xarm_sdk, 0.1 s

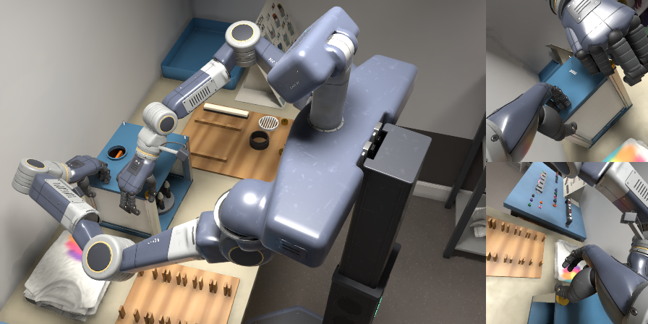R 455 100 1015, -1 0 -100, 19 98 0, 36, tips 20 21 124, 23 72 125, 6 72 125, -10 40 66, -21 39 60. L 600 104 1006, -1 -22 -97, 7 97 -22, 34, tips 15 -22 124, 21 -71 125, 4 -72 125, -12 -72 121, -27 -73 109. Base. Camera -188 720 2055, 34 -61 -72, -87 -48 0
right.set_servo_cartesian([455.3, 100.4, 1014.8, -179.8, -0.4, 169.3])
right.set_gripper_position(316)
right.move_thumb(19.7, 21.2, 124.5)
right.move_index(23.3, 72.0, 125.4)
right.move_middle(6.4, 71.8, 125.5)
right.move_ring(-9.6, 39.9, 65.9)
right.move_little(-21.3, 39.1, 59.7)
left.set_servo_cartesian([600.4, 104.1, 1005.7, -167.1, 0.6, 176.0])
left.set_gripper_position(303)
left.move_thumb(14.6, -22.2, 124.3)
left.move_index(21.0, -71.3, 125.4)
left.move_middle(4.0, -71.6, 125.2)
left.move_ring(-12.4, -71.7, 121.4)
left.move_little(-27.3, -73.3, 109.1)
base.move(0.0, 0.0, 0.0)

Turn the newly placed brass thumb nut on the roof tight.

right.set_servo_cartesian([469.9, 102.3, 1014.0, -179.8, -0.3, 169.3])
right.set_gripper_position(288)
right.move_thumb(16.1, 24.1, 123.8)
right.move_index(23.3, 71.9, 125.4)
right.move_middle(6.4, 71.7, 125.5)
right.move_ring(-9.7, 39.9, 66.1)
right.move_little(-21.1, 39.2, 59.6)
left.set_servo_cartesian([600.0, 105.3, 998.0, -168.1, 0.2, 175.9])
left.set_gripper_position(306)
left.move_thumb(14.7, -22.1, 124.3)
left.move_index(21.0, -70.7, 125.4)
left.move_middle(3.7, -71.0, 126.8)
left.move_ring(-12.4, -71.8, 121.3)
left.move_little(-27.2, -73.5, 109.1)
base.move(0.0, 0.1, 0.0)
